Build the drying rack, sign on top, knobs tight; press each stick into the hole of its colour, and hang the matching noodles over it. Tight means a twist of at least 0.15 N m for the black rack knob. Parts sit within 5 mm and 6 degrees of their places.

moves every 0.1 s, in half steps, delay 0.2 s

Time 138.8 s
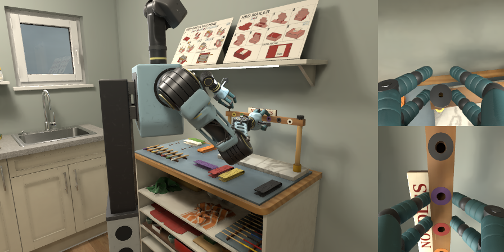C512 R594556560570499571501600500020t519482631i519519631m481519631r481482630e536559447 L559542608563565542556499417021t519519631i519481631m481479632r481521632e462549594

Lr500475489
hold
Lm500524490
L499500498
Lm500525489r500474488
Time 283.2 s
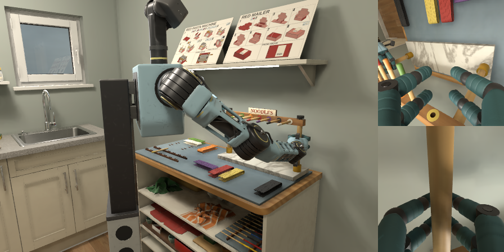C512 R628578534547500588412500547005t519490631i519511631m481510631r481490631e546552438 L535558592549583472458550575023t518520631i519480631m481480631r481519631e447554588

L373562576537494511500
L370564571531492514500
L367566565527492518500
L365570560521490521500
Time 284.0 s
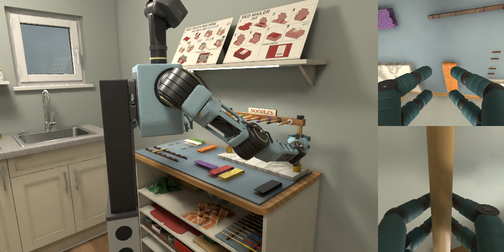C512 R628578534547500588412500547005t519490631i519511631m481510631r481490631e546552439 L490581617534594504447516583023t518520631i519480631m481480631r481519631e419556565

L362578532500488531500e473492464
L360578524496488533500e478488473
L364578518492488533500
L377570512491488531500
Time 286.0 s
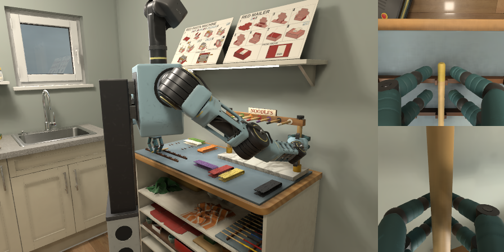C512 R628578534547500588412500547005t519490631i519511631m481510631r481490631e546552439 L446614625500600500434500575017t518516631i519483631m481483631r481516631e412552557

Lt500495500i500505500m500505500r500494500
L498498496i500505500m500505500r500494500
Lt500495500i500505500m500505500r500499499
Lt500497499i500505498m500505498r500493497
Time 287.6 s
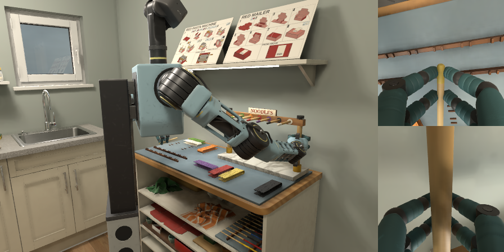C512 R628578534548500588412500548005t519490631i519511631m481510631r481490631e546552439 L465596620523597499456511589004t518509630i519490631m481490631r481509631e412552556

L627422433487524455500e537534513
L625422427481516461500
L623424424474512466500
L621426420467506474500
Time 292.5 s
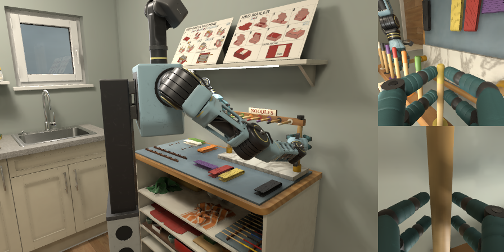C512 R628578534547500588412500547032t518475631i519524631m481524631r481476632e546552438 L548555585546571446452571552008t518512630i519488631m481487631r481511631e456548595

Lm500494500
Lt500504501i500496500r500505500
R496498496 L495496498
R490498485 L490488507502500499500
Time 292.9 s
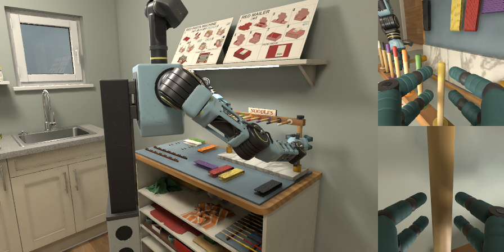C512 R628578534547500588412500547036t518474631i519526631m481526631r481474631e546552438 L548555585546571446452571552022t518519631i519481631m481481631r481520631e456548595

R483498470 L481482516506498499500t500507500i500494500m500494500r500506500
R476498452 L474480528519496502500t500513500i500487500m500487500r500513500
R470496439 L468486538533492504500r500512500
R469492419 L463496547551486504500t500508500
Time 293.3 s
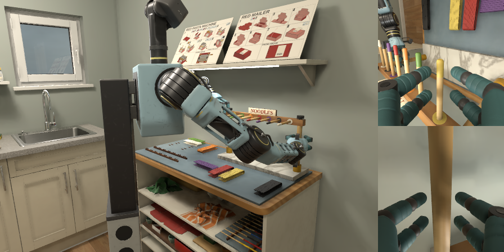C512 R626578530548501588412500548036t518474631i519526631m481526631r481474631e545555432 L546553588546573450452569555032t518525631i519476631m481476631r481524631e455547595

R473490400502502499500 L461510553563482505500
R477484376502504499500 L457522557567474500500
R480480356502506499500 L453528563564468493500
R483476343502506499500 L446534571556458482500
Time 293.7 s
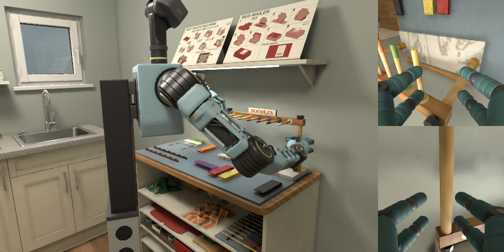C512 R621576514549501587413500549036t518474631i519526631m481526631r481474631e542558413 L540554598548586481444547569048t518532631i519468631m481468631r481532631e448545595

R483476339502506499500 L441538576548452472500
R482476337502506499500 L437542576538446464500
R484478341502506499500 L436542574531444458500
R486480358 L437544567526444454500
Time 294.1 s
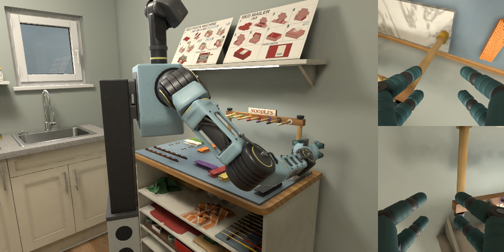C512 R618573486553501585415499553036t518474631i519526631m481526631r481474631e533555390 L531561612560577520432536564049t518533631i519468631m481468631r481532631e435556580

R489482383501504497500 L437546562525444452500
R495488427 L435548559529448455500
R498494465 L432550556535454458500
L428554553546468471500
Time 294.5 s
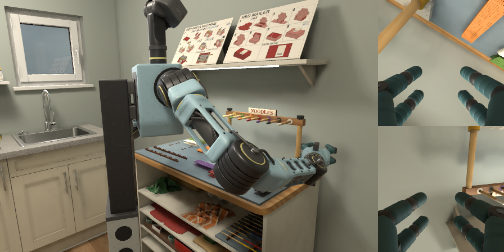C512 R616570465555500584416500555036t518474631i519526631m481526631r481474631e526549377 L520568624567554551426548547049t518533631i519468631m481468631r481532631e426566554

R499500498500500500500 L425554546554480482500
L424552540562496499500
R497498499 L424548531563510511500
L426540526559522524500
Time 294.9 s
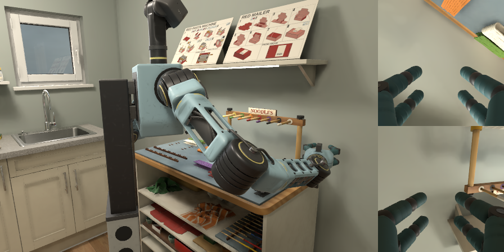C512 R617570464555500584416500555036t518474631i519526631m481526631r481474631e526548377 L508576634564526572425543550049t518533631i519468631m481468631r481532631e423566536

L430534521554532533500
L439528517545536538500
L446522513537538540500
L456516510528536538500
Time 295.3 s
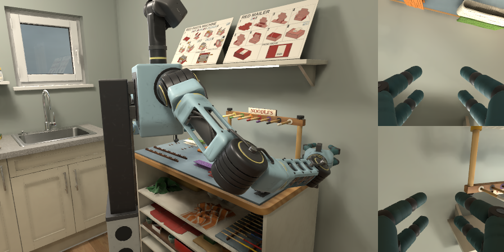C512 R617569464555500584416500555036t518474631i519526631m481526631r481474631e526548377 L496582637572514568431509572049t518533631i519468631m481468631r481532631e408551545

L461510508521532534500e475438544
L462508505517532534500e489472514
L462510503513530536500e496494497
L459512502510532542500e498498496
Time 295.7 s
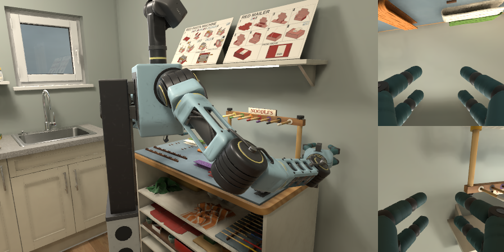C512 R617569464555500584416500555036t518474631i519526631m481526631r481474631e526548377 L489584639581522554449484584049t518533631i519468631m481468631r481532631e403539554

L459512502509532545500e499496503
L455510504506534548500e500494509
L453510503504534554500e499488516
L450508502501534560500e501486524
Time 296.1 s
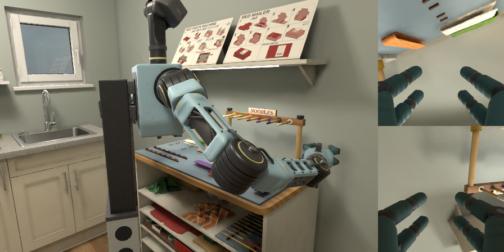C512 R617569464555500584416500555036t518474631i519526631m481526631r481474631e526548377 L482587639583540539473468591049t518533631i519468631m481468631r481532631e402538554

L448506503498534563500e503486530
L447504501495532567500e507486537
L445504501492528571500e510486542
L444504499489522572500e512484547
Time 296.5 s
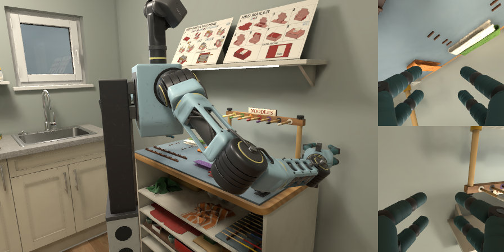C512 R617569464555500584416500555036t518474631i519526631m481526631r481474631e526548377 L473589639569569522505465594049t518533631i519468631m481468631r481532631e403536559

L442502500487518573500e516484550
L441500498483510573500e522488554
L441500498482504571500e527494554
L445500498483498564500e530506548
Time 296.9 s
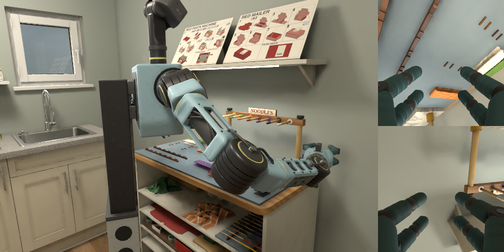C512 R617569464555500584416500555036t518474631i519526631m481526631r481474631e526548377 L462590639535593509528480594049t518533631i519468631m481468631r481532631e405534567

L454500498484496554500e530514539
L471498496491496536500e522510527
Le512504514
hold
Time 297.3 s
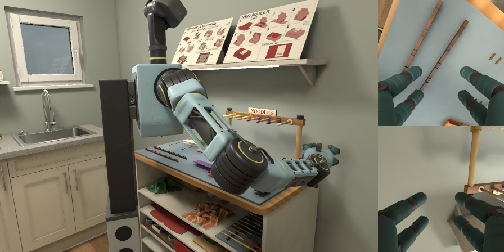C512 R617569464555500584416500555036t518474631i519526631m481526631r481474631e526548377 L453590638502600501529499596049t518533631i519468631m481468631r481532631e410535574

hold
hold
hold
hold
L499500498
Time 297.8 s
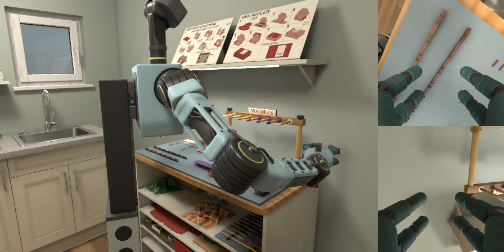C512 R617569464555500584416500555036t518474631i519526631m481526631r481474631e526548377 L452590638500600500529500596049t518533631i519468631m481468631r481532631e410535574

L500502500
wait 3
B500500499
B497503493
B492508481
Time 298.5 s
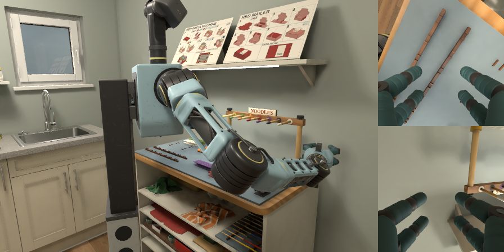C512 R617569464555500584416500555036t518474631i519526631m481526631r481474631e526548377 L453591638500600500529500596049t518533631i519468631m481468631r481532631e410535575

B487515466
B483521453
B479525442
B475529434
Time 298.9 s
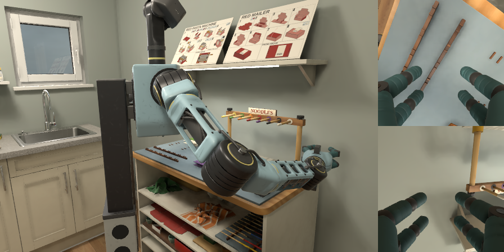C512 R611570455561500580420500561036t518474631i519526631m481526631r481474631e510548375 L460590641500600501536500593049t518533631i519468631m481468631r481532631e413535583

B473532428
B473533425
B473533425
B474532427
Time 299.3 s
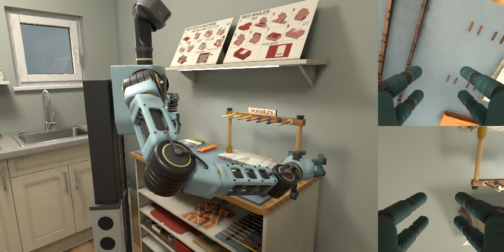C512 R590569437575500566434500575036t518474631i519526631m481526631r481474631e474548378 L479590649500600500554500584049t518533631i519468631m481468631r481532631e423535601

B476530433
B478526441
L501498497 B482521452
B487515464
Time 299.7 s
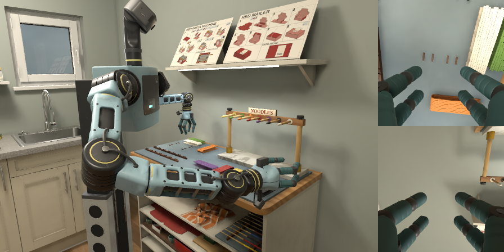C512 R565569421587500549451500587036t518474631i519526631m481526631r481474631e441548387 L501591652500600500570500571049t518533631i519468631m481468631r481532631e435535616

B492509477
hold
hold
hold
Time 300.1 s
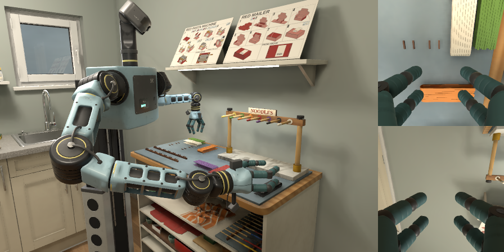C512 R553569416592500540460500592036t518474631i519526631m481526631r481474631e430548392 L511591652500600500577500564049t518533631i519468631m481468631r481532631e441535621

hold
hold
L498502505499500498500
L503516516496500493500e505520493
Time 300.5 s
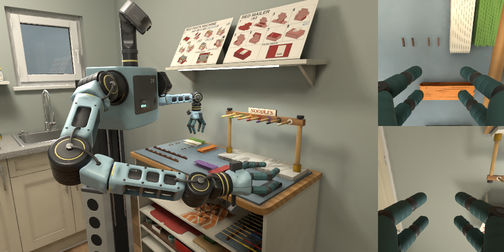C512 R554570415592500540460500592036t518474631i519526631m481526631r481474631e430548392 L511590651500600500576500564049t518533631i519468631m481468631r481532631e441535621

L512534530495500485500e513540487
L519556538497502486500e529556481
L524570539501502493500e541548489
L526574530503500505500e554528500
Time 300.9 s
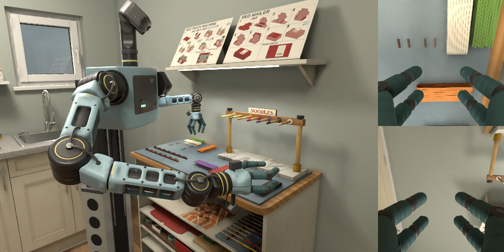C512 R554569416592500540460500592036t518474631i519526631m481526631r481474631e430548392 L513594654505600498576497564049t518533631i519468631m481468631r481532631e443541619

L525564519504496513500
L517540507504496513500
L508518503
hold
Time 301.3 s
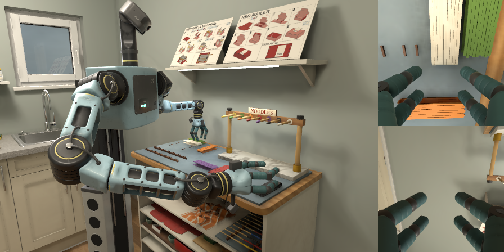C512 R554569416592500540460500592036t518474631i519526631m481526631r481474631e430548392 L517606659502600498576500565049t518533631i519468631m481468631r481532631e452544620

hold
L497498499502500499500
L497498499
hold
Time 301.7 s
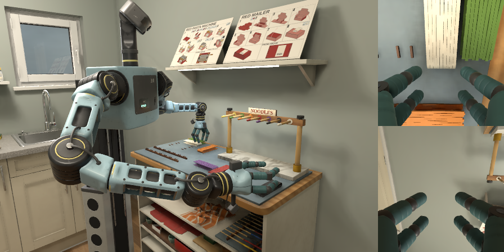C512 R554569416592500540460500592036t518474631i519526631m481526631r481474631e430548392 L518608660500600499576500565049t518533631i519468631m481468631r481532631e453544620

L497500499
L497510499
L497522499
L497530499
